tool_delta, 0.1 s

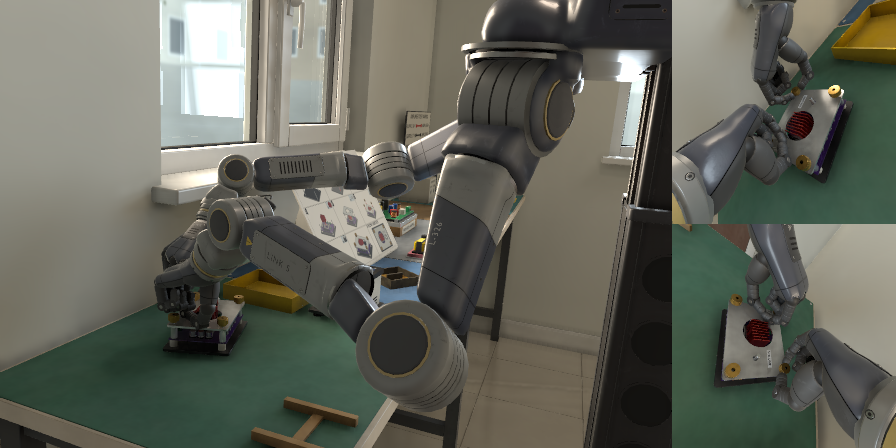R -227 345 922, 0 100 -1, -56 0 -83, 6, tips 17 31 107, 18 60 108, 6 43 74, -10 40 66, -21 40 59. L -205 349 820, -9 99 8, 73 12 -68, 0, tips 17 -41 104, 20 -51 106, 7 -45 63, -10 -43 56, -22 -42 51. Base. Camera 386, 1 21 98, 100 -5 0

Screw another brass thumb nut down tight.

R499500501500500500494t502515492i502486490m500500497r500500497l500500498 L499504513498500500500t501495500i501506498m500500501r500500500l500500500 B500500500
